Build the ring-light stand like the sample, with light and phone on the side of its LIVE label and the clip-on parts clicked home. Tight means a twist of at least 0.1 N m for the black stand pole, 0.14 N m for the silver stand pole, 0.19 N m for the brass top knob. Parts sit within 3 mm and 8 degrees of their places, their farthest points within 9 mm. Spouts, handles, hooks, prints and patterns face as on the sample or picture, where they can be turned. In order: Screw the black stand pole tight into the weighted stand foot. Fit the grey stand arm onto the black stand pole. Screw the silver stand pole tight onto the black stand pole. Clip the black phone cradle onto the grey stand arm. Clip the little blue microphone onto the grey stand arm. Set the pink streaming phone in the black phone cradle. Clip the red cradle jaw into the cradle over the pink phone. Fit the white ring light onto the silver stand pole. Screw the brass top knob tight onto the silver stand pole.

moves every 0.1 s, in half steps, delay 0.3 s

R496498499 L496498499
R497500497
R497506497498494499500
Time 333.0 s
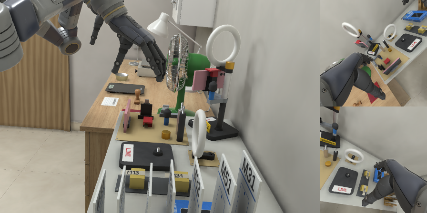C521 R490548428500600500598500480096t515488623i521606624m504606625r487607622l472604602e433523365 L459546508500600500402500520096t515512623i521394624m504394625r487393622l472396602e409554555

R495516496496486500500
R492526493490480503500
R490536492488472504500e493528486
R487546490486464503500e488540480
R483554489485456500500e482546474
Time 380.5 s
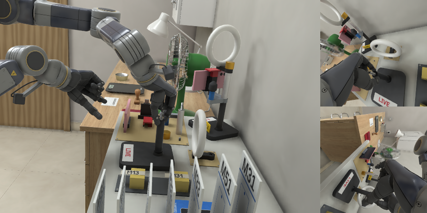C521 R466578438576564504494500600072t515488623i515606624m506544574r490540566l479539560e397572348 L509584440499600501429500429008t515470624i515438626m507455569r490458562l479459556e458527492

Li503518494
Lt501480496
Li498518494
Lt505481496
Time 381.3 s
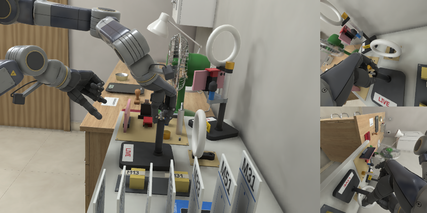C521 R466578438576564504494500600072t515488623i515606624m506544574r490540566l479539560e397572348 L509583440499600501429500430001t504465624i526442626m507455569r490458562l479459556e458527492

Lt510507500i491493500
Lt515507500i487493500
Lt513503499i489497499
Lt507496499i494505499
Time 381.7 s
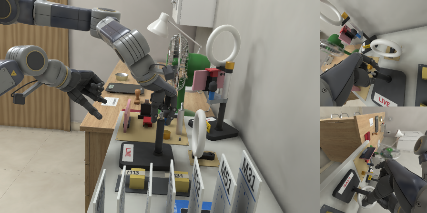C521 R466578438576564504494500600072t515488623i515606624m506544574r490540566l479539560e397572348 L509584440499600501429500429006t502468624i528439626m507455569r490458562l479459556e458527492

Lt502487497i499513497
Lt501483496i502518496
Lt497484496i503517495
hold
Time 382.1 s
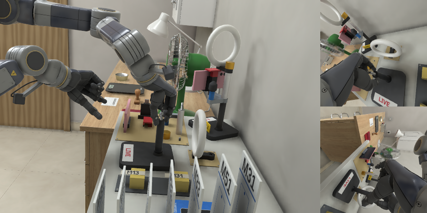C521 R466578438576564504494500600072t515488623i515606624m506544574r490540566l479539560e397572348 L509584440499600501429500429010t517471624i516437625m507455569r490458562l479459556e458527492

L497500501t497484495
Lt498483495i504517494
Lt498482495i504518494
Lt499481496i503518494
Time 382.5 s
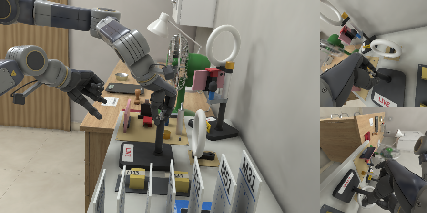C521 R466578438576564504494500600072t515488623i515606624m506544574r490540566l479539560e397572348 L509584440499600501429500429008t514469624i516438626m507455569r490458562l479459556e458527492

Lt501480496i501518494
Li500518494
Lt505481496
Lt497498500i502501500
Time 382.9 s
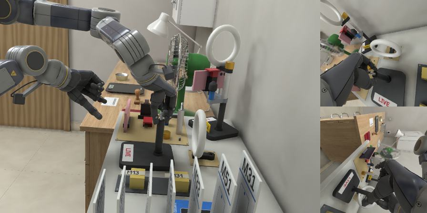C521 R466578438576564504494500600072t515488623i515606624m506544574r490540566l479539560e397572348 L509584440499600501429500430005t508468624i523440626m507455569r490458562l479459556e458527492

Lt496501500i503498500
Lt496502500i503497500
Lt500504500i500495500
Lt507507500i494493500
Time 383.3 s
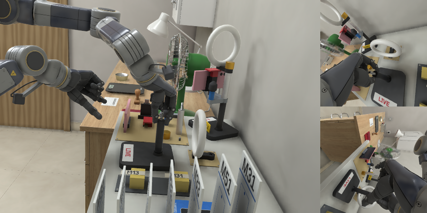C521 R466578438576564504494500600072t515488623i515606624m506544574r490540566l479539560e397572348 L509584440499600501429500429001t503465624i528443626m507455569r490458562l479459556e458527492

Lt513508500i488493500
Lt514506500i487495500
Lt509499499i492502499
Lt504490498i498510498
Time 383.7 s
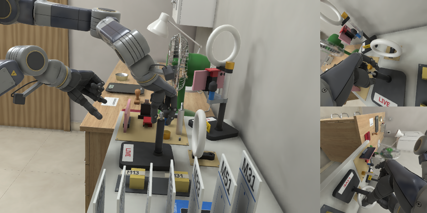C521 R466578438576564504494500600072t515488623i515606624m506544574r490540566l479539560e397572348 L509584440499600501429500429009t505470624i526437626m507455569r490458562l479459556e458527492

Lt501483496i501517496
Lt497484496i502517495
Lt497484496
Li504517494
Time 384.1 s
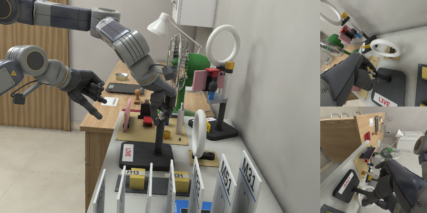C521 R466578438576564504494500600072t515488623i515606624m506544574r490540566l479539560e397572348 L509584440499600501429500429009t516470624i516437625m507455569r490458562l479459556e458527492

Lt498483495
Lt499482495i504517494
Lt500481495i503518494
hold
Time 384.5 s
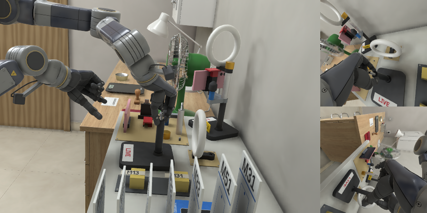C521 R466578438576564504494500600072t515488623i515606624m506544574r490540566l479539560e397572348 L509584440499600501429500429007t513469624i517438625m507455569r490458562l479459556e458527492

Lt502481496i500518494
Lt504481496i498518494
Lt497497500i502502500
Lt497500500i503499500
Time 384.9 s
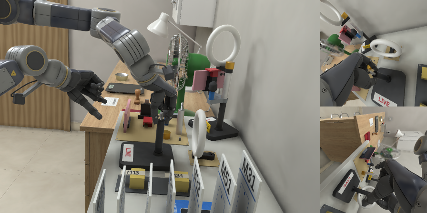C521 R466578438576564504494500600072t515488623i515606624m506544574r490540566l479539560e397572348 L509584440499600501429500429004t507467624i524441625m507455569r490458562l479459556e458527492

Lt496502500i504497500
Lt498503500i502496500
Lt504506500i496494500
Lt511507500i489493500
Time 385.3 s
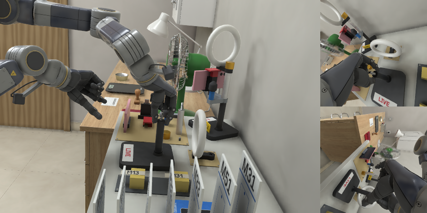C521 R466578438576564504494500600072t515488623i515606624m506544574r490540566l479539560e397572348 L509584440499600501429500429001t502466624i529443625m507455569r490458562l479459556e458527492

Lt514506500i486494500
Lt511502500i490499500
Lt506494499i496507499
Lt502486497i500515497
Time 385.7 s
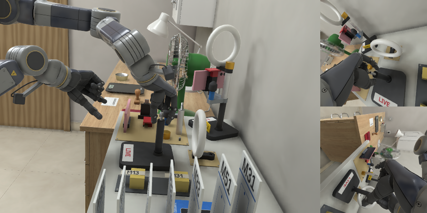C521 R466578438576564504494500600072t515488623i515606624m506544574r490540566l479539560e397572348 L509584440499600501429500429011t508472624i523435625m507455569r490458562l479459556e458527492

Lt501482495i502518495
Lt497484496
Li503517495
Lt498483495i504517494
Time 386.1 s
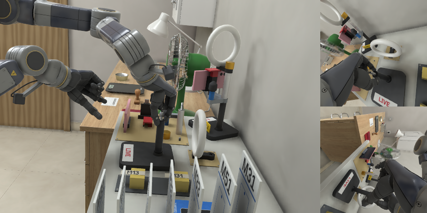C521 R466578438576564504494500600072t515488623i515606624m506544574r490540566l479539560e397572348 L509584440499600501429500429008t516470624i515438625m507455569r490458562l479459556e458527492

Lt498482495
Lt499481495i504517494
Li503518494
Lt501480496
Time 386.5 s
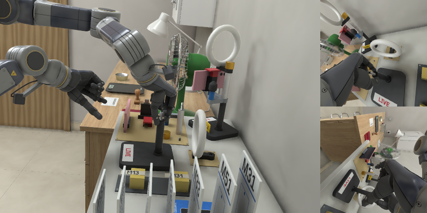C521 R466578438576564504494500600072t515488623i515606624m506544574r490540566l479539560e397572348 L509584440499600501429500429007t513469624i518439626m507455569r490458562l479459556e458527492

Li498518494
Lt505481496
Lt497499500i503501500
Lt496501500i506499500
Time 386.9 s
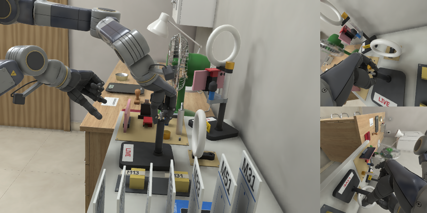C521 R466578438576564504494500600072t515488623i515606624m506544574r490540566l479539560e397572348 L509584440499600501429500430002t506466624i525442626m507455569r490458562l479459556e458527492

Lt496502500i505498500
Lt501504500i500495500
Lt508507500i492493500
L498500499t514507500i487493500
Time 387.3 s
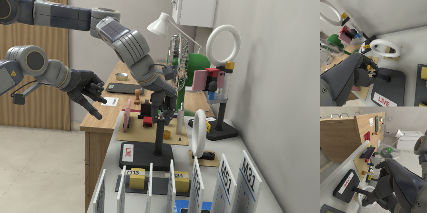C521 R466578438576564504494500600072t515488623i515606624m506544574r490540566l479539560e397572348 L509584440499600501429500429002t501466624i530442626m507455569r490458562l479459556e458527492

Lt513505500i487496500
Lt508498499i493503499
Lt504489497i499512497
Lt501482495i502518495
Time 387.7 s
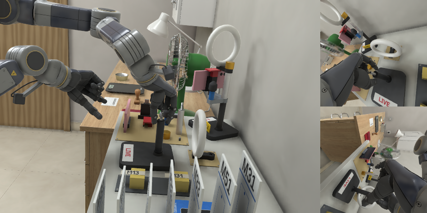C521 R466578438576564504494500600072t515488623i515606624m506544574r490540566l479539560e397572348 L509584440499600501429500429013t511473624i520434626m507455569r490458562l479459556e458527492

Lt498484496i503517495
Lt497484496i503517495
hold
Lt498483495i503517494
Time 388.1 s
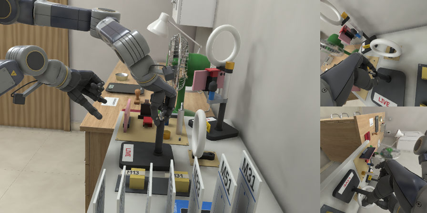C521 R466578438576564504494500600072t515488623i515606624m506544574r490540566l479539560e397572348 L509584440499600501429500429008t516470624i516438625m507455569r490458562l479459556e458527492

Lt499482495i503518494
Lt500481496i503518494
hold
Lt503480496i500518494
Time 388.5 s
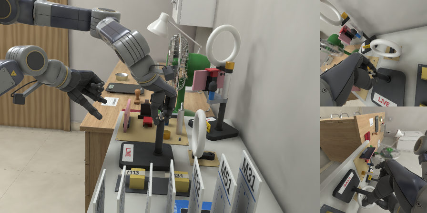C521 R466578438576564504494500600072t515488623i515606624m506544574r490540566l479539560e397572348 L509584440499600501429500429007t511469624i519439626m507455569r490458562l479459556e458527492

hold
Lt497497500i504503500
Lt496500500i505500500
Lt496501500i505498500
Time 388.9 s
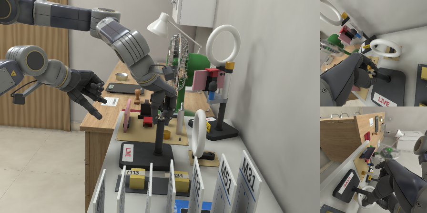C521 R466578438576564504494500600072t515488623i515606624m506544574r490540566l479539560e397572348 L509584440499600501429500429002t505466624i525442626m507455569r490458562l479459556e458527492

Lt499503499i501496499
Lt505506500i495494500
Lt512508500i489493500
Lt514506500i486495500
